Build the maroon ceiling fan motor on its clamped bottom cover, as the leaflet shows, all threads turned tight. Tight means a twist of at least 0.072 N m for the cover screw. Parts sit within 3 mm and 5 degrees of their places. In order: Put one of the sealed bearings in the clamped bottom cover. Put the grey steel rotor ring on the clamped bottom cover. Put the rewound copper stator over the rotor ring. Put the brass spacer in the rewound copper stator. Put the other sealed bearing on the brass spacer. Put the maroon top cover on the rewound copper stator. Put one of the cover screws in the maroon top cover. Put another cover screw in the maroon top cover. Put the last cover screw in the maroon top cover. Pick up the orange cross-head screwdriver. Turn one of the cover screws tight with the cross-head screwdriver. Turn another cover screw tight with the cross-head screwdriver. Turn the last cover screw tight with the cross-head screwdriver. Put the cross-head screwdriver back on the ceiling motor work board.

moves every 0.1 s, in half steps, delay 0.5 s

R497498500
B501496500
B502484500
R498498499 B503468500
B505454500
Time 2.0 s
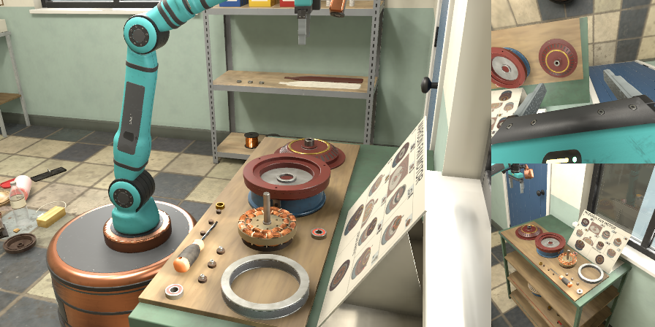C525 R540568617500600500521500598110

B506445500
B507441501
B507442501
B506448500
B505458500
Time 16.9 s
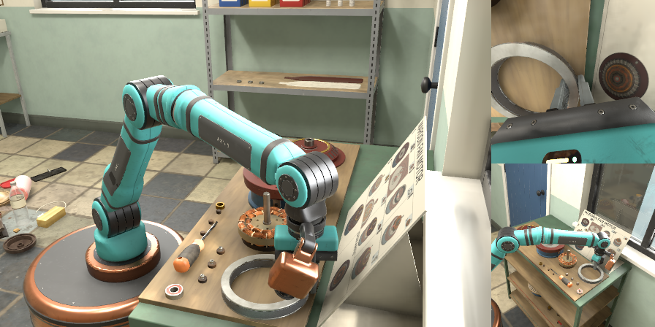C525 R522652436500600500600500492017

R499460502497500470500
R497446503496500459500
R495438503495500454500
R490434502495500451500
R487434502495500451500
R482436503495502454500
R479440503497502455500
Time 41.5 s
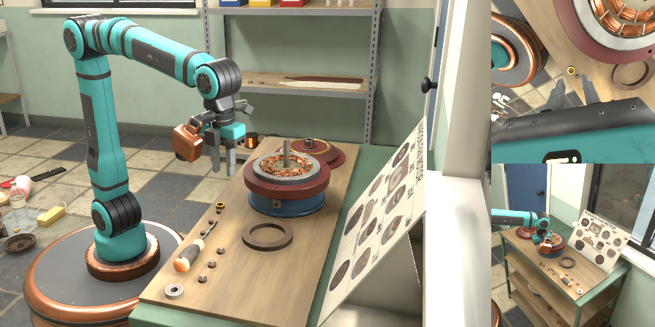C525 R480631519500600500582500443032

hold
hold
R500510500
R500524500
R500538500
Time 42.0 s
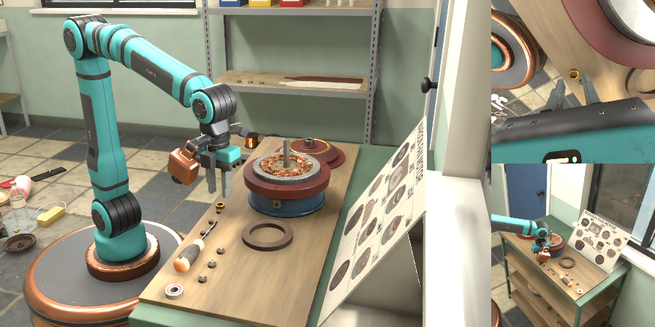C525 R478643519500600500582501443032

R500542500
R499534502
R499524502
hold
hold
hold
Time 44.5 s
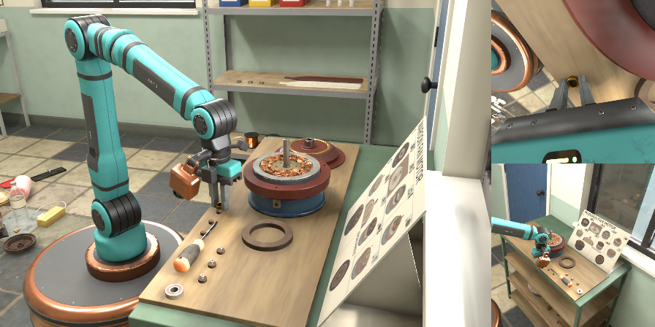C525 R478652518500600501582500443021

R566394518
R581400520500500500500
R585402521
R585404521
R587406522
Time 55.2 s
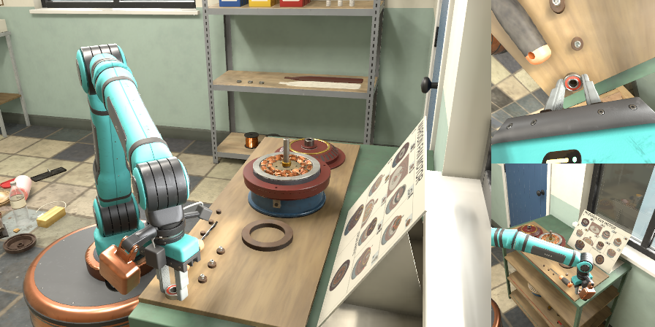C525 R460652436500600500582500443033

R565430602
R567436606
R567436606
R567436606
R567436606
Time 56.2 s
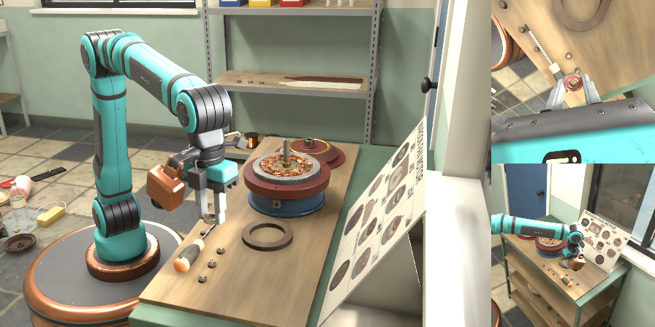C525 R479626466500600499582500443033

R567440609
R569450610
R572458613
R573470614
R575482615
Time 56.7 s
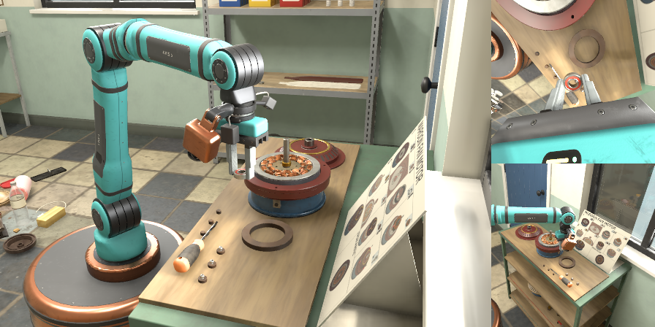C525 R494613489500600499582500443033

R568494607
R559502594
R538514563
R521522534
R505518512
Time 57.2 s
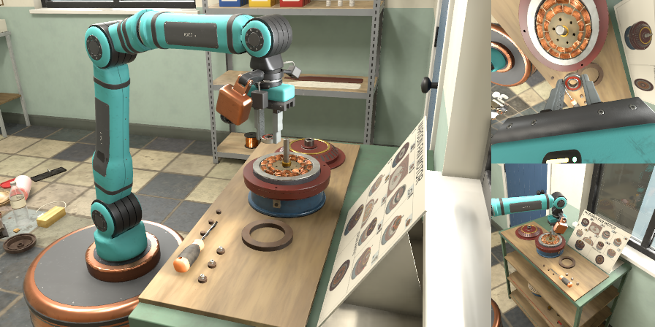C525 R510604513500600499582500443033

hold
hold
R499498502
hold
hold
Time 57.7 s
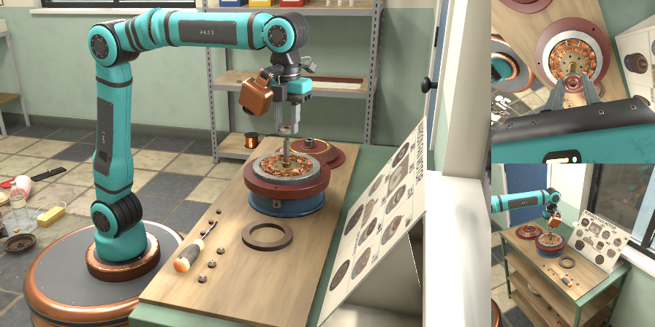C525 R520606528500600500582500443033

hold
R497506503
R496512502
R496516502
R497514500
R499514502
R499516502
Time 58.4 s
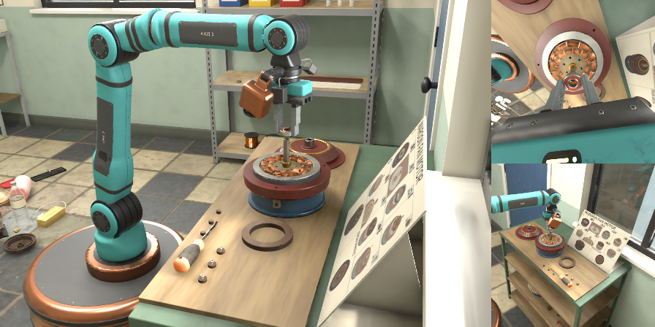C525 R520607528500600500582500443033

R497524503
R499532504
R499542504
R499546502
R499544502
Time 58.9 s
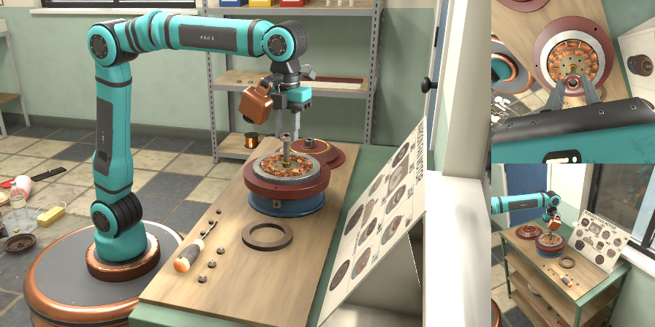C525 R520611528500600500582500443033

R499536502
R499528504
R497520503
hold
hold
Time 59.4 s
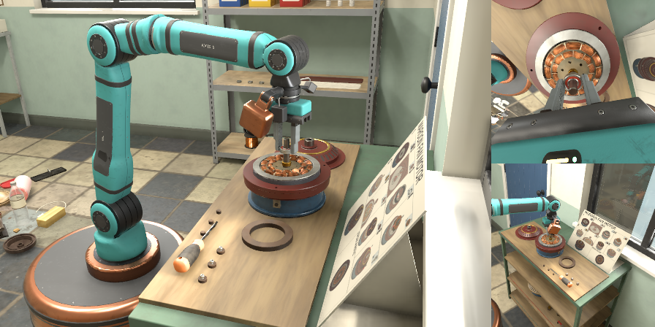C525 R520620528500600500582500443033

hold
R500494503500500500511
R500492503
hold
hold
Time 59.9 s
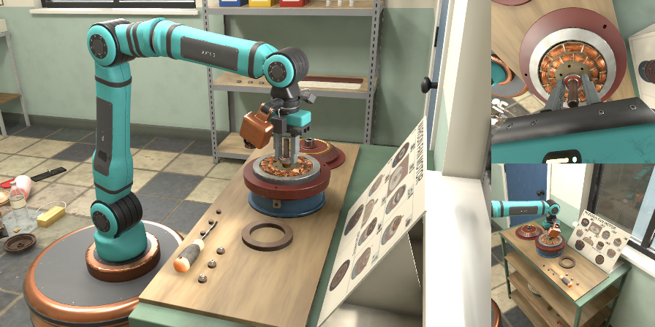C525 R520625528500600500582500443033

hold
hold
hold
R499474504
R502454515
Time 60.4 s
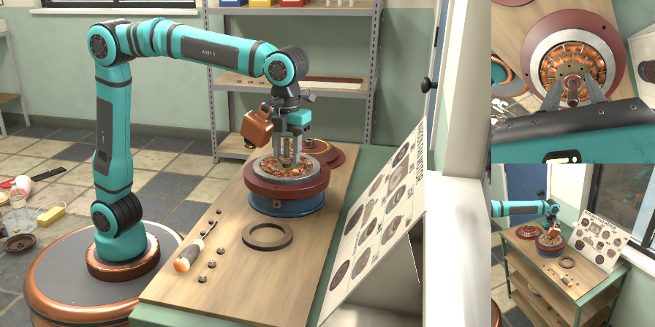C525 R520625528500600500582500443044

R515454553
R528474593
R538494623
R542504632500500500497
R542510632
R542516632
R542518632
R542520632
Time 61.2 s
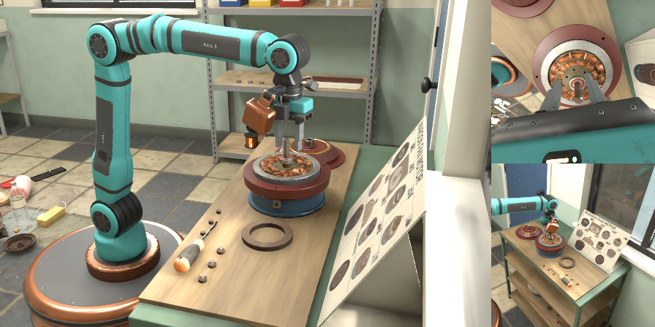C525 R523619535500600500582500443044

R542522632
R540528628
R536536614
R531540596
R518542561
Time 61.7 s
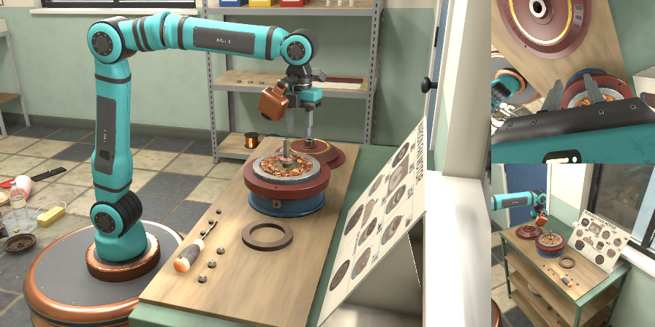C525 R532621564500600499582500443041

R509536529
R500522506
hold
hold
hold
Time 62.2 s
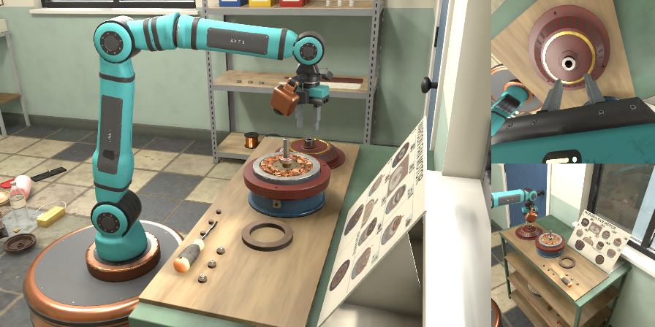C525 R541628590500600499582500443041

hold
hold
hold
R497498497
hold
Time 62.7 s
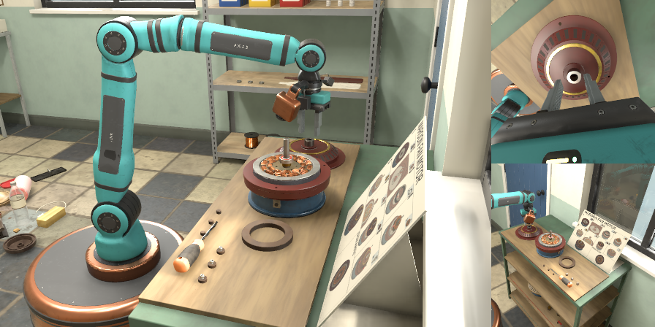C525 R542633593500600500582500443041

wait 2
R498510499
R498524499
R500536497
R498538499
R498530499
R499520502
R499510502
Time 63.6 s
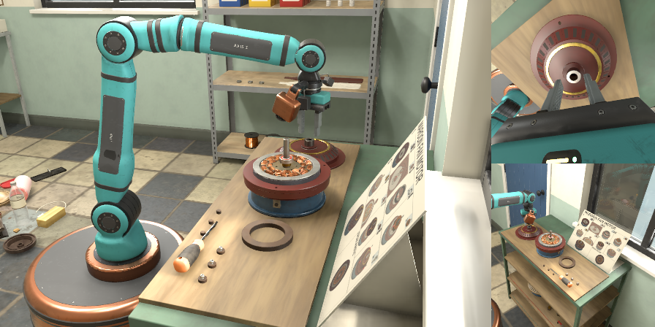C525 R542634593500600500582500443041

hold
hold
hold
R497498500501500498460
hold
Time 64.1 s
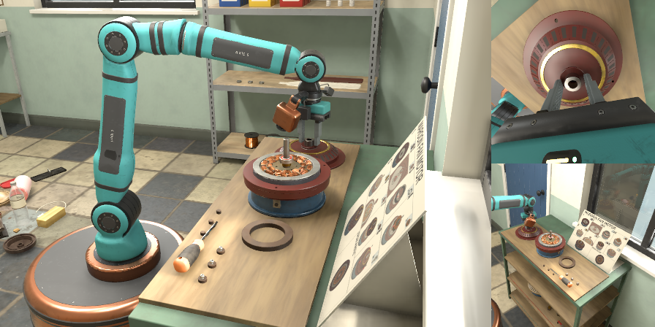C525 R542641593500600500582500443041

hold
R498496499500500500500
hold
hold
R497474500500502500500
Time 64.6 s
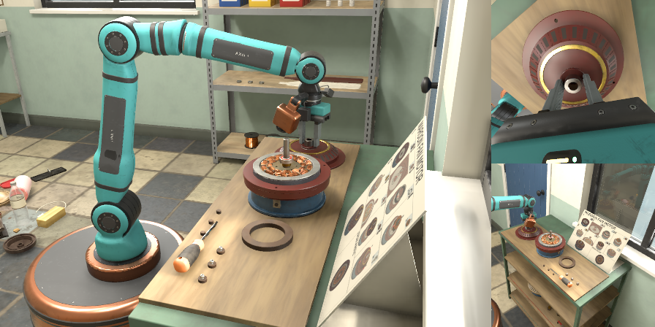C525 R542642593500600500582500443028

R497450497500506500500
R493414483500516500500
R488388468500526500500
R483372456500532500500
R481368452500534500500
R479372448500534500500
R479378439498534499500
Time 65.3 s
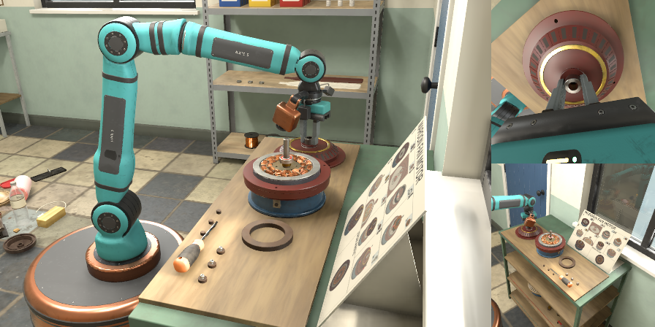C525 R542639593500600500582500442029

R472390425498532499500
R468406409498532499500
R463432393500534500500
R459456382500534500500
R457476375500534500500
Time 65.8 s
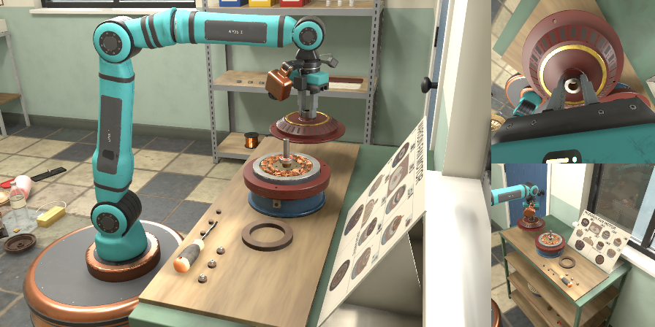C525 R539614584500600500566501425028

R454486373500534500500
R454490373500534500500
R456494377498532499500
R461496389498528499500
R467498407497524500500
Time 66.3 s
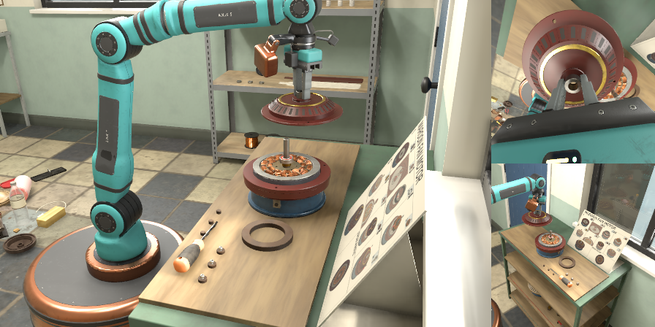C525 R532596564500600500545500411028

R477504438499516502500
R486510467499510502500
R494510489500504500500
hold
hold
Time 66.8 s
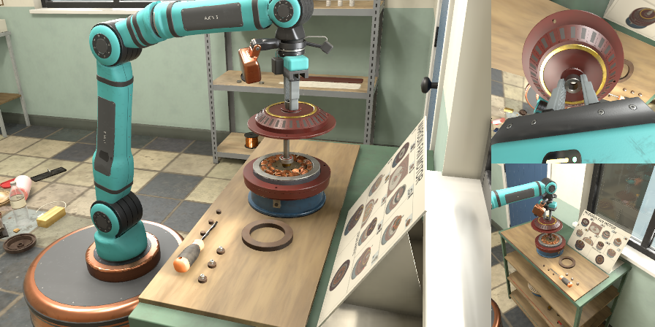C525 R523594536501600500522500402028

hold
hold
hold
R499494504
R500494506
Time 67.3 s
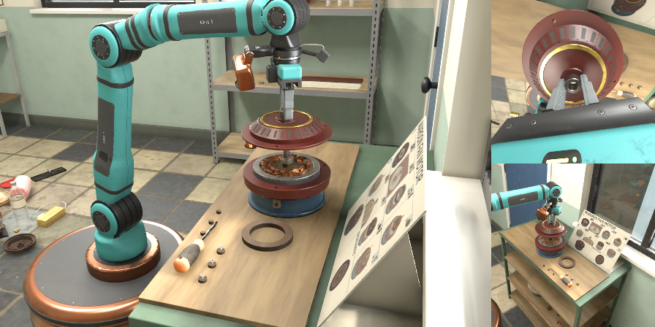C525 R520596528500600500514500401028

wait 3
R497510503500502500500
R497528503
R496544502499504502500
R496550502
R497546503
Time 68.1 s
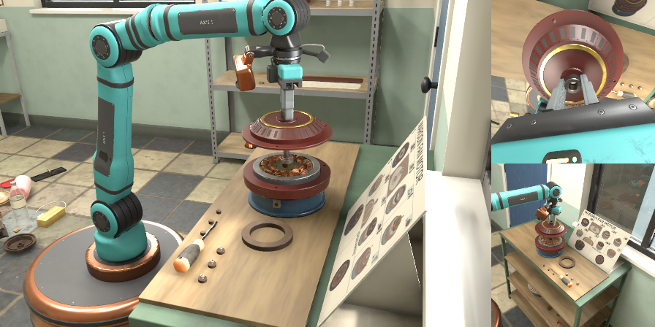C525 R520596528500600500514500401028

R497536503
R497526503
R497522503
R499520502
R499520502
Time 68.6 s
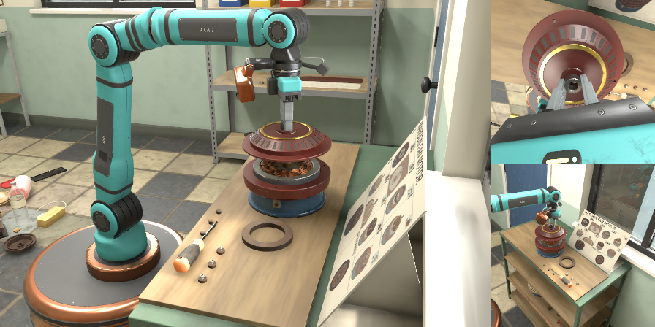C525 R520605528499600500512500401028

R499524502
R497526503
R497526503
R497522503
R500518503
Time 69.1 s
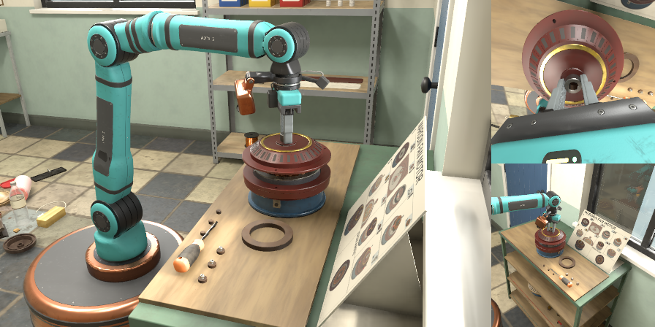C525 R520612528499600500512500401028

R499514504
R497508503
hold
hold
hold
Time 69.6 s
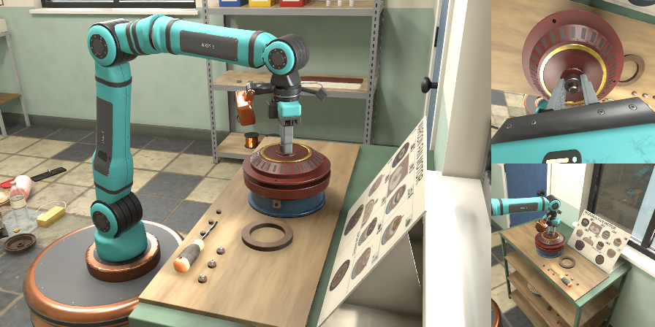C525 R520619528499600500512500401028

R500494503500502500500
hold
R500496503
R499498502
hold
hold
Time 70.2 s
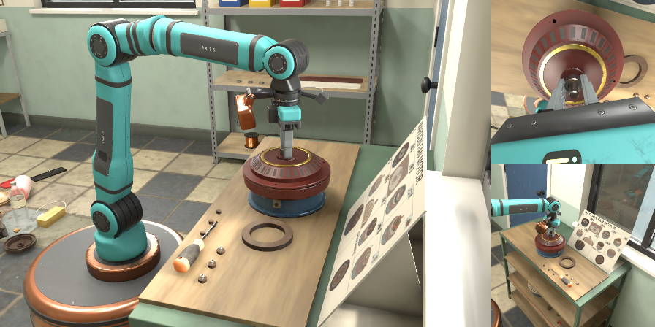C525 R520621528499600500512500401028

R499494502
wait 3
R499494502500500500513
R497492503
hold
hold
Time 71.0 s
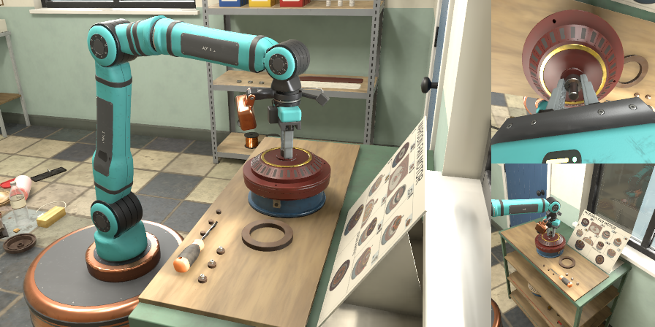C525 R520621528499600500511500401028

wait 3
R499476502500498500500
R497452500500496500496
R491424489500488500500
R480418474498482499497
R461452447500478500500
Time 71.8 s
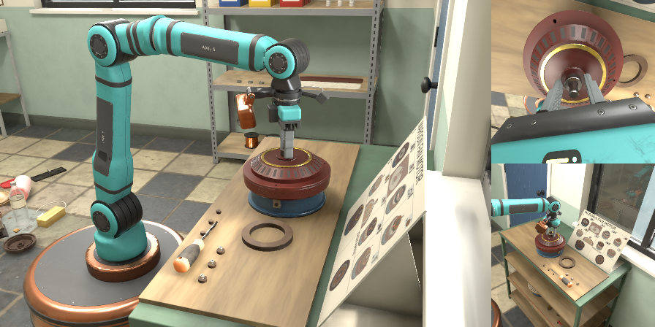C525 R520621528499600500511500401041

R444498425500476500497
R434536408500476500500
R430548404500476500497
R430548404500476500500
R431548406498476499496
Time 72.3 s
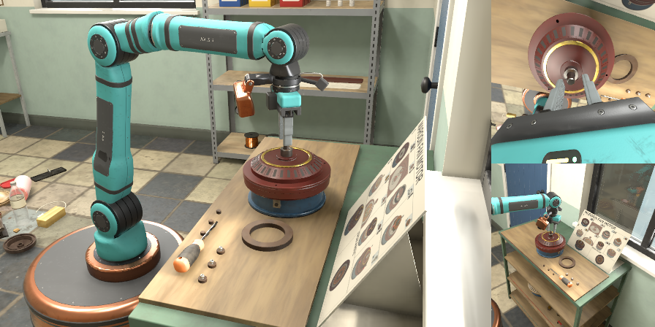C525 R519610526499600500517500401034

R431548406498476499500
R431550406498476499497
R431550406499476502500
R431552406499478502497
R431554408499478502500
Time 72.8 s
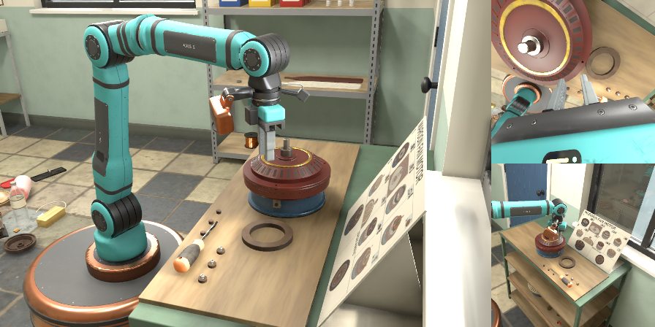C525 R506615507500600501535501406028

R434556411498478499500
R444558425498480499500
R456556441497484500500
R474548466
R486536485499496502500
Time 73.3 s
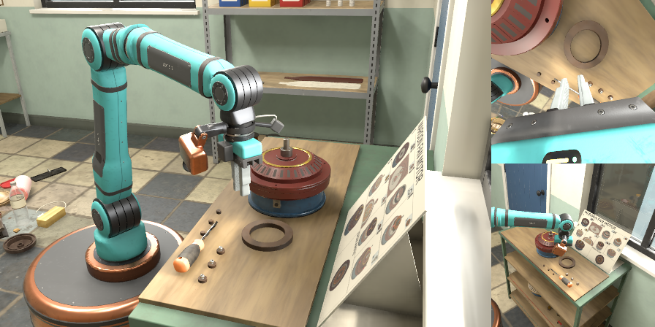C525 R491627486500600501551501414018

R496518499
hold
hold
hold
R500516500
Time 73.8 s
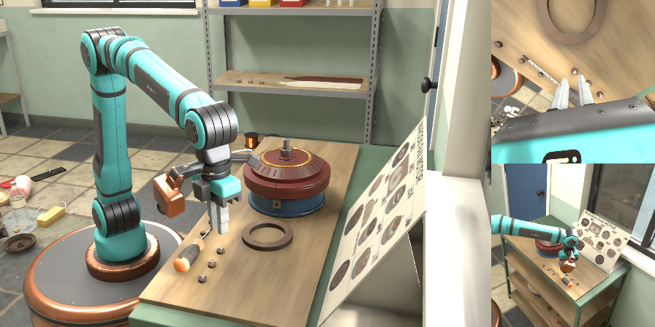C525 R480640470500600500563500422018

R498534499
R498544499
R500536500
hold
R500506503
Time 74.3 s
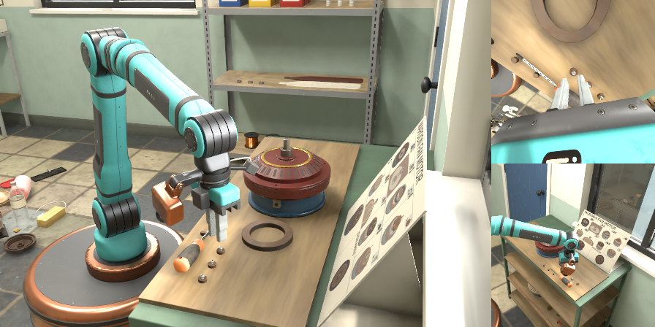C525 R479642469500600500563500422018

R499500502
hold
hold
hold
hold
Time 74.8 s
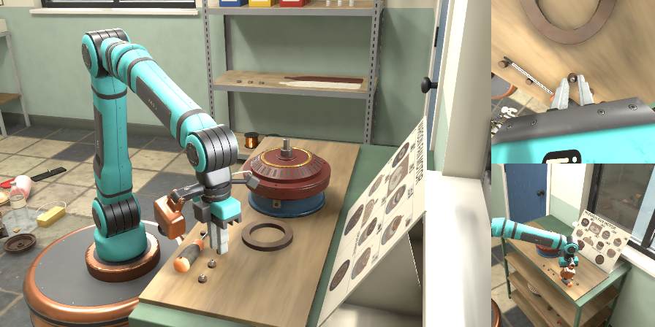C525 R480650469500600500563500422018

hold
R499494502500500500497
R499494502500500500496
hold
R497498503500500500497
hold
R497498503498500499497
R499496502
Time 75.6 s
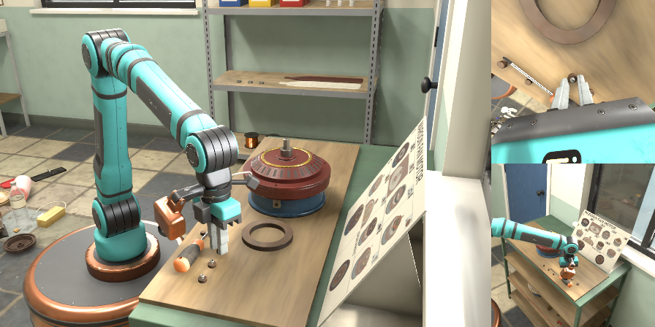C525 R480650469500600500563500422015

hold
R500496503500500500500
hold
hold
hold
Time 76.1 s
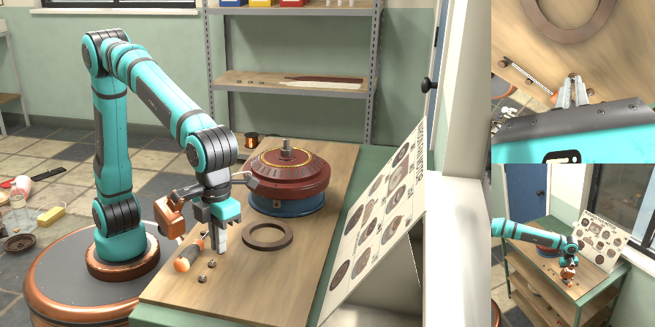C525 R479650469500600500563500422008

R499492502
R499486502
R499478502
R499472504
R506466511500494500500
R516460522500488500500
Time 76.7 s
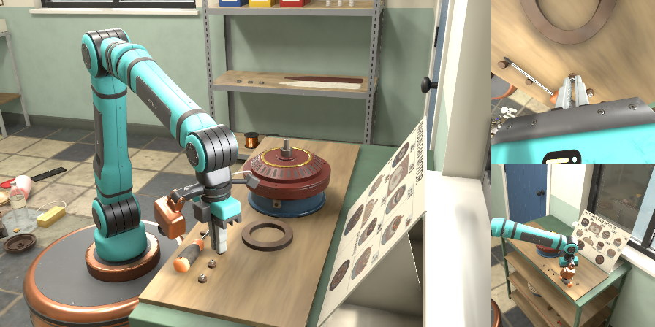C525 R480650469500600500563500422008

R537454543500480500500
R555450561500472500500
R566444573500466500500
R569438576500464500500
R569432576500464500500
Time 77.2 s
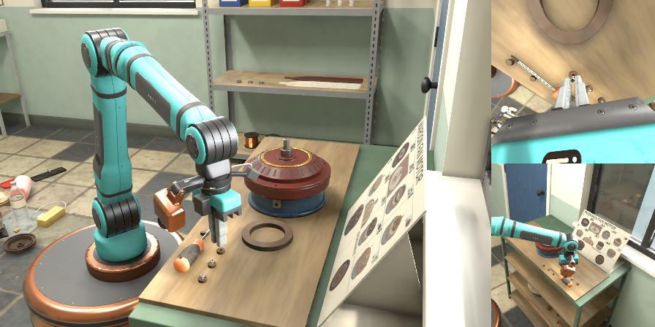C525 R480645470500600500564500423008

R569432576501462498500
R569438579501462498500
R569450579501464498500
R566468573500468500500
R556486564500474500500
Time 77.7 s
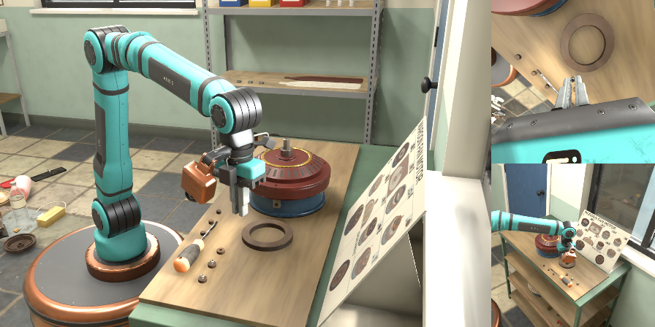C525 R493634483500600500580500440008

R537504543501482498500
R519514524
R505512510
hold
hold
